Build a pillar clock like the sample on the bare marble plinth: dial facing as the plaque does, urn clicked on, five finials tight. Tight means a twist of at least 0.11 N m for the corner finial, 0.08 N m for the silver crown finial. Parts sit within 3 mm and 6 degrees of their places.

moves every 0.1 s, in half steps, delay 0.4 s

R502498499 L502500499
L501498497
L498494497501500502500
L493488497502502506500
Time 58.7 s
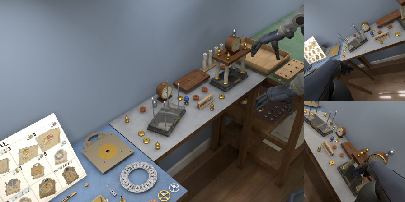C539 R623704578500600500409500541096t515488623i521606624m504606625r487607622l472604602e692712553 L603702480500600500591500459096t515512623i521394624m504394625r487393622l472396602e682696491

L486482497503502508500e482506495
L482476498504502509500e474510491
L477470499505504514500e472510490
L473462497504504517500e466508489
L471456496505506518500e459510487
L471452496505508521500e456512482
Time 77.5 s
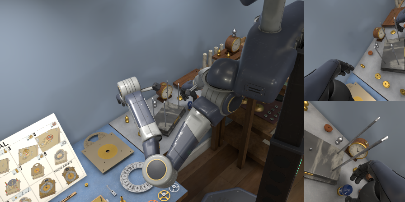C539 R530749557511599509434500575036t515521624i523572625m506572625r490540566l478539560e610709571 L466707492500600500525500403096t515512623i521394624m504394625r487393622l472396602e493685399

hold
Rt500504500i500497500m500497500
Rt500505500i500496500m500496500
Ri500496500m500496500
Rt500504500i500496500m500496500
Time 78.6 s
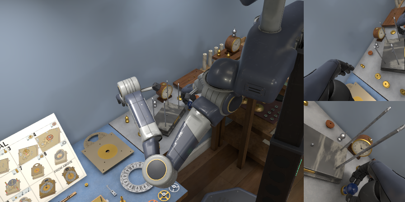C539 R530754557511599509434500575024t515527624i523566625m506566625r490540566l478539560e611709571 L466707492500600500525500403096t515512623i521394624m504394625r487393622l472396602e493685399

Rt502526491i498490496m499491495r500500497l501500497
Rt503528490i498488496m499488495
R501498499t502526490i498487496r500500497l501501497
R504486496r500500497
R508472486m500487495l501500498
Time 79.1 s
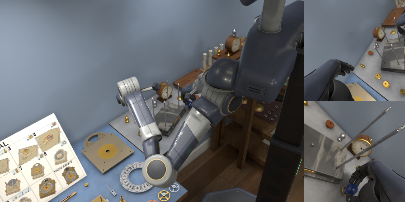C539 R530754557511599509434500575021t515528624i524564625m506564625r490540566l478539560e611709571 L466707492500600500525500403096t515512623i521394624m504394625r487393622l472396602e493685399

R514462463501502499500t502525491r500500497l500500498
R515460439
R502460421501494499500r500501497l500500498
R482460412501486499500e436528451
R455466423503480500500r500501498l500501498e425522451
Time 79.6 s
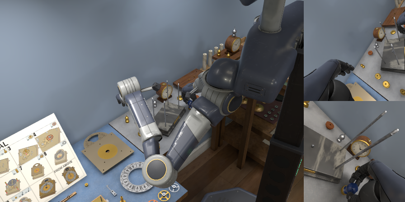C539 R531751556511599509434500575018t516531624i523564625m505564625r490540561l479540555e611709571 L466707492500600500525500403096t515512623i521394624m504394625r487393622l472396602e493685399

R432472441501476501500e419508468
R415476467500474500500e418488495
R405480494499474501500r500501499l500501499e425474516
R411492519497476503500e452472526
R425504536497478503500e479478527
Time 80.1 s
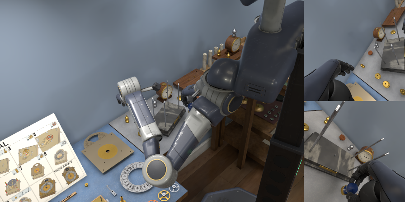C539 R527740536511599512428499570018t516530624i523564625m506564625r490541558l478540552e597716560 L466707492500600500525500403096t515512623i521394624m504394625r487393622l472396602e492685399

R451516533497486503500t501525490r500501499e497486520
R473522521497492503500
R490514510
hold
R501500501
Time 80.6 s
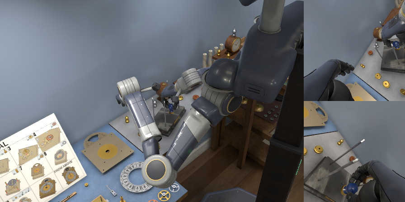C539 R504737535508599513414500552018t516530624i523564625m506564625r490542556l478542551e580711562 L466707492500600500525500403096t515512623i521394624m504394625r487393622l472396602e492685399

hold
hold
R503502500
R503508500
R503508500
R503506500
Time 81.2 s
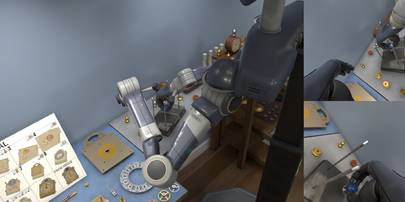C539 R500741538507599512413500549018t515530624i523564625m506564625r490543556l478542551e581710564 L466707492500600500525500403096t515512623i521394624m504394625r487393622l472396602e493685399

R501508501
R501510501
R503508500
R503510500
hold
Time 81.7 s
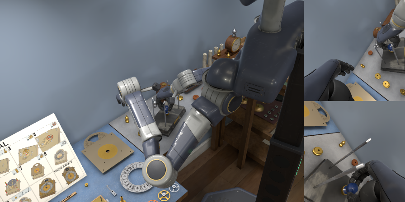C539 R500742537507599512413500549018t515530624i523564625m506564625r490543556l478542551e582711563 L466707492500600500525500403096t515512623i521394624m504394625r487393622l472396602e493685399

hold
R501508501
R501512501
R503514500
R503518500
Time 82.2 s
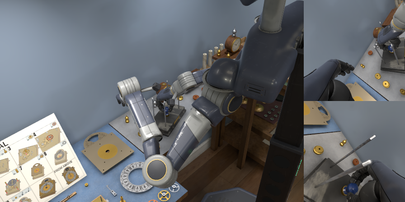C539 R500744537507599512413500549018t515530624i523563625m506564625r490543556l478542551e583711563 L466707492500600500525500403096t515512623i521394624m504394625r487393622l472396602e493685399

R503520503
R501522501t504527490m500489495
R501522501
hold
R501514501
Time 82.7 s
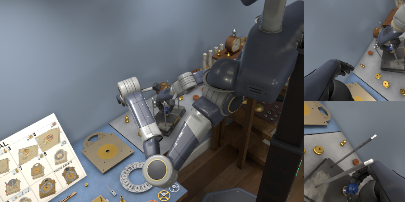C539 R500745537506599512413499549018t514529623i523562625m505563624r490543556l478542551e583712562 L466706492500600500525500403096t515512623i521394624m504394625r487393622l472396602e493685399

R501506501
R501502501
R501498501
R503494500
R501492501 L503498500
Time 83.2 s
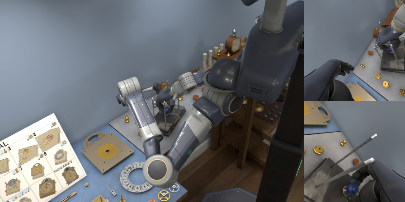C539 R500745537506599512413499549018t514529623i523562624m505562624r490543556l478542551e583712562 L466707492500600500525500403096t515512623i521394624m504394625r487393622l472396602e493685399

hold
hold
R501492501501500501500
Li499500500m500507500r500502500
Li497500500m500533494r500520501l501508504
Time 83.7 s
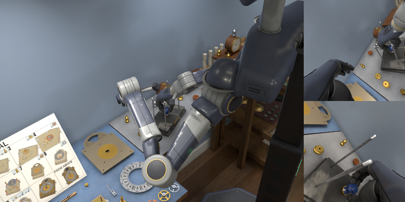C539 R500745538507599512413501549018t515529624i523562625m506563624r490543556l478542551e583712562 L466707492500600500525500403096t515512623i521394624m504394625r487393622l472396602e493685399

Li495500500m501555473r501551487l503537506
Li495500500m502551457r502562457l507561486
Lm502527461r502542447l506553460
Lr502515463l505526456
Rt502526491m500488495 Lm500503492r501501487
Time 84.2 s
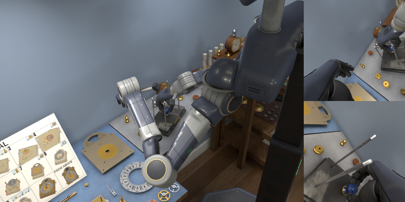C539 R500745538507599512413500548018t515529624i523563625m506563624r490543556l478542551e583712562 L466707492500600500525500403092t515512623i519394624m504416623r487406623l472401605e493685399

Lm500501494r500500498
Lm500500496r500500498
Lr500500498l500500498
R501494501 Lr500500498
Lr500500498l500500498
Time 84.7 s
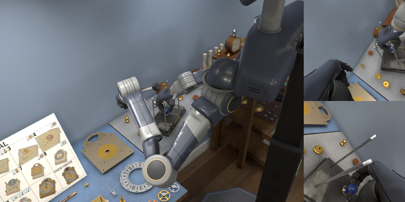C539 R500744538507599512413500548018t515529624i523563625m506563625r490543556l478542551e583712562 L466707492500600500525500403072t515512623i515395624m506457578r490460570l479461564e493685399

Rt501515496i499493498m500493497 L503506503501502499500t500493502i500513502r500499498l500500498
Rt500501500i500499500m500499500 L504518510501504496500t500488501i500517498
Rt500499500i500501500m500501500 L504530516501506493500t500489501i500515496
Rt500498500i500503500m500503500 L503536517501508493500t500490499i500512486
R503490500t500498499i500504500m500504500 L503538517501508493500t500491494i501512485
R503480500t500494499i500508500m500508500r500499502l500499501 L504536518501508493500t500489488i501510489
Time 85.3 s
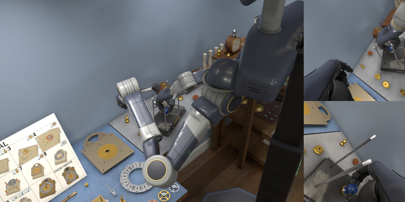C539 R500744538507599512413500549019t515528624i523563625m506563625r490543556l478542551e583712562 L466708493501600501524501403065t515509624i515402625m506456574r490460566l479461561e493686399

R504470499r500499504l500498504e483488511 L506536517501508493500t501489483i501503495
R508458500t500496500i500505500m500505500l501497504 L506538517501508493500t501489487i501502499
R516440504500502500500r500499506l501499505 L504536518501508493500t499499501i500503499l500500499
R524422507497506500500 L504536518501508493500t499502503i500501500
R533410515496508501500r500499505l500500503 L504536518501510493500t500499498i500499500e495508517
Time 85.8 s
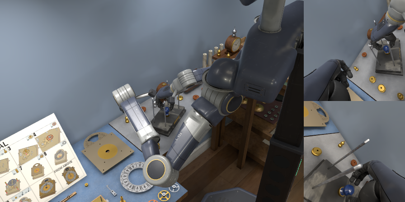C539 R500741538507599513413500549032t515523624i523569625m506569625r490542557l478541551e582711563 L466718498508600501516500401034t516490616i516424608m506456574r490460566l479461560e493690403

R543408522496508501500r500500502 L504538518501510493500t500494494i500501499m500500498r500500499e493506518
R550416538496508501500t500501500r500500502l500500502 L503536517501508493500t501491495i501505499m500500497r500500497l501500497e495508520
R557436559494510500500 L503536517501508493500t500501499i500500501m500500501r500500501l501500500e496510521
R559462577494512500500 L504536518501508493500t500501500m500500502r500500501l500500501e495510526
R553492589496512501500 L504536518501508493500i499497501e493508527
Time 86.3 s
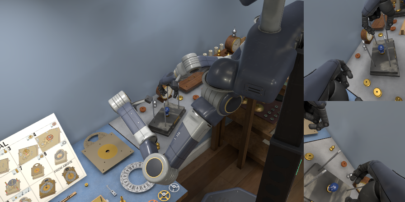C539 R506721540506599510415500552037t515520624i523572625m506573625r490540565l478539558e578707566 L467729503516599501508500400028t516484609i517425607m506456574r490460566l478461559e493694408

R550516594496510501500 L504536518501508493500
R549526596496510501500e597524486 L504536518501508493500
R549526593497510503500e590522476 L503536517500508492500
R550526591499512504500e579522465 L502538516499508493500
R552526587499512504500e567520460 L503538517500508494500
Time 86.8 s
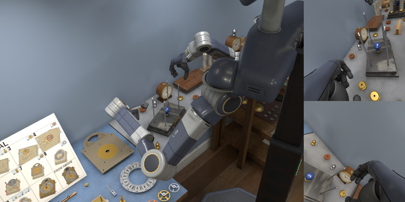C539 R520710559505600505420501560037t515521624i523572625m506573625r490541566l478539559e588707572 L468739508524597501500501400025t516481606i516425608m506456575r490460566l478461559e492696414

R547524580499510504500 L502538518501508493500
R540520567499508504500 L500536517500508492500
R532514551499506504500 L502536516500508492500
R522508529500504503500 L503536514499508493500
R511504511 L503536508499506496500
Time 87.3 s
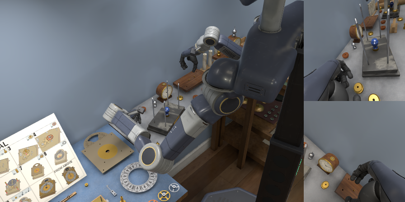C539 R533718584502600501427501568036t515521624i523572625m506573625r490541566l478539559e612714564 L469750513531595499492501400025t516481606i516425608m506456575r490460566l478461559e490698422

L501528504500502497500
hold
L501502499
hold
R501498499
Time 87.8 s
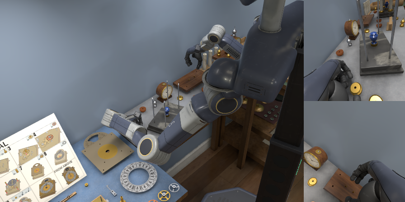C539 R539721594500600500430500571036t515521624i523572625m506573625r490541566l478539559e618716557 L469760516537593495485501401025t516481606i516425608m506456575r490460566l478461559e488699432

hold
hold
L503496497
hold
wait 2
L501508501
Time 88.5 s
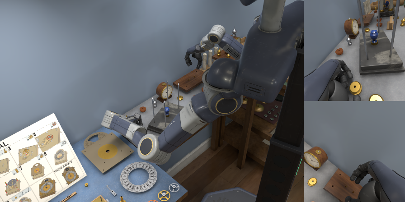C539 R539721594500600500430499571036t515521624i523572625m506573625r490541566l478539559e618716557 L469761517537593496485501401025t516481606i516425608m506456575r490460566l478461559e488699433

L501516501501502501500
L503518500
L503516500
hold
L501502499
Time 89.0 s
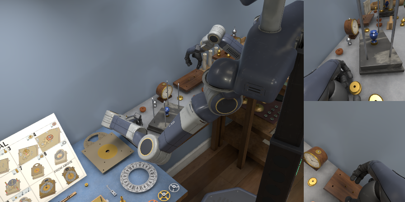C539 R539721594500600500430499571036t515521624i523572625m506573625r490541566l478539559e618716557 L469762517537593496485501401025t516481606i516425608m506456575r490460566l478461559e488699434

hold
hold
Lt501496501i501505500
Lt500496500
Li501505500
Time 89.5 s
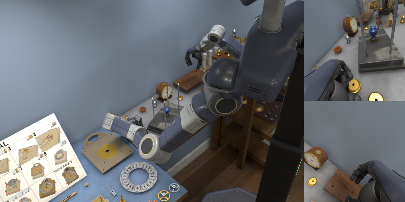C539 R539721594500600500430499571036t515521624i523572625m506573625r490541566l478539559e618716557 L469765517537593496484502401025t517481606i516425608m506456575r490460566l478461559e489700435

Li501505500
Li500505500
Lt500497501i500505500
Lt499500500i500501499
Lt500497499i501503498m500500498r500500499l501500499
Lt500494498i501506497m500500497r500500497l501500497
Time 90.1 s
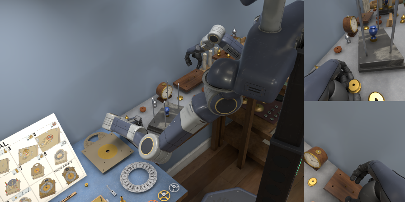C539 R539721594500600500430499571036t515521624i523572625m506573625r490541566l478539559e618716557 L469765517537593496484502401019t517478606i518432608m506456575r490460566l478461559e489700435

Lt500493498i501507497m500500497
L503494500m500500497r500500497l501500497
L501480501t499493498i501509497m500500497r500500497l501499497e491490497
L500460511500502500500t499495498i501508497m500500497e483482503
L500444525501506499500t499497499i501506498m500500497r500500497l500500498e476476516
L510436541501508499500t500498499m500500497r500500497l500500498
L525432552500508500500t500497498m500500497
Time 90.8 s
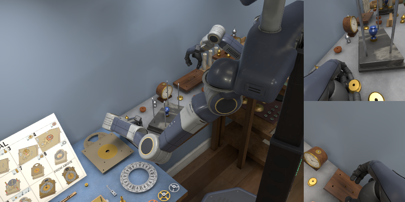C539 R539721594500600500430499571036t515521624i523572625m506573625r490541566l478539559e618716557 L469765517537593496484502401016t518476606i517433608m506456571r490460563l479461556e489700435

L537430559500510500500t499496498i501507498m500500497r499499498l500499499
L542432560500512500500t499495497i501508497m500500497l500499499
L544432560500510500500t500494497i502509496m500499498e481468545
L546432559500510500500r500499499l500499499e482466544
L547432555500510500500m500499499e486468545
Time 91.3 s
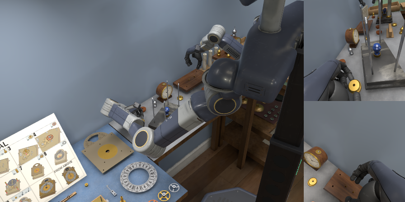C539 R539721594500600500430499571036t515521624i523572625m506573625r490541566l478539559e618716557 L471750525537593494479502402016t517475607i517433608m506456566r491460558l479460553e484694438

L550432549501510499500r500499499l500499499e489470545
L554432548501508499500r500499499
L556432546500508500500
L557440542501508501500
L560454536501508499500
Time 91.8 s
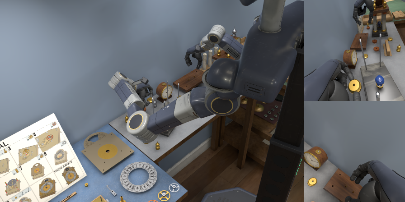C539 R539721594500600500430499571036t515521624i523572625m506573625r490541566l478539559e618716557 L483732542536593490469501405016t517475607i518433608m506455563r490459557l478459551e479686450

L551472528501506499500
L537494517500504500500e504492521
L521504507
hold
hold
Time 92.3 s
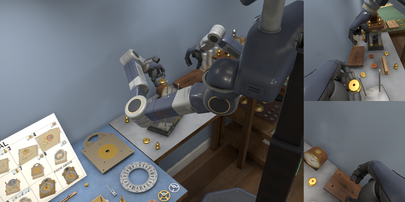C539 R539721594500600500430499571036t515521624i523572625m506573625r490541566l478539559e618716557 L498715554535593487461502408016t517475607i518433608m506455563r490458556l478458551e478679462

hold
hold
hold
hold
hold
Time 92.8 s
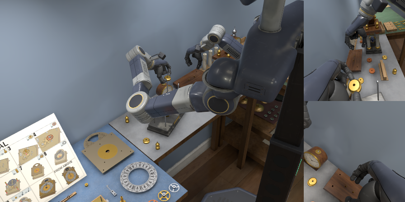C539 R539721594500600500430499571036t515521624i523572625m506573625r490541566l478539559e618716557 L504715557535593486460502408016t517475607i518433608m506455563r490458556l478458551e479678465

L497502497
L497506497
L499508499
L500508497
L500506497
L500508497
L500508497
L501508496
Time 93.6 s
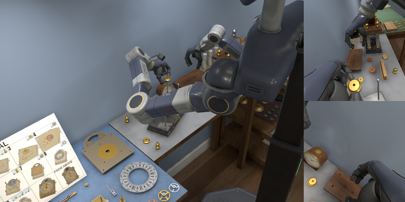C539 R539721594500600500430499571036t515521624i523572625m506573625r490541566l478539559e618716557 L503716557535593486460502408016t517475607i518433608m506455563r490458556l478458551e479679465

L501510496
L500516497
L500524497
L500532497
L501542496
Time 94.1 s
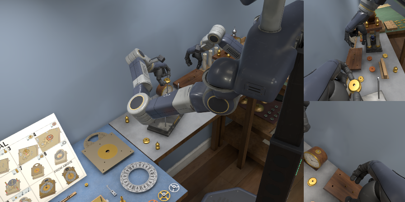C539 R539721594500600500430499571036t515521624i523572625m506573625r490541566l478539559e618716557 L503719557535593486460502408016t518475607i518433608m506455563r490458556l478458551e479680465

L501550496e510516501
L500556497e511516503
L501562499e514522506
L501564496e517524505
L500562497e518522510
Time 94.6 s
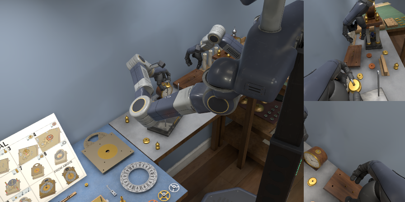C539 R539721594500600500430499571036t515521624i523572625m506573625r490541566l478539559e618716557 L503727557535593486460502408016t518475607i518433608m506455563r490458556l478458551e481684465

L500558497e518518510
L500550497501500501500
L500540497
L500532497
L501524496
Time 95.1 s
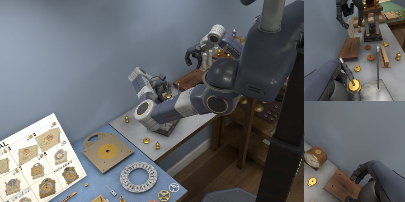C539 R539721594500600500430499571036t515521624i523572625m506573625r490541566l478539559e618716557 L503744557535592486460502409016t518475607i518433608m506455563r490458556l478458551e486689466

L501514496
L500504497
hold
hold
hold
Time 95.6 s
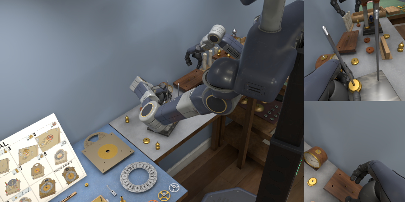C539 R539721594500600500430499571036t515521624i523572625m506573625r490541566l478539559e618716557 L503755557535593486460502409016t518475607i518433608m506455563r490458556l478458551e489693468

R510494513500504500500 Lt499497499i500505499
R522486529500508500500 Lt499500500i500501500
R534478548500512500500e514484528 Lt500502500i500499500
R546472562499514499500e519478535 L500498497t500503501i500497500
R554468573499518499500e519474538 L500484497500498500500t500504500i500496500
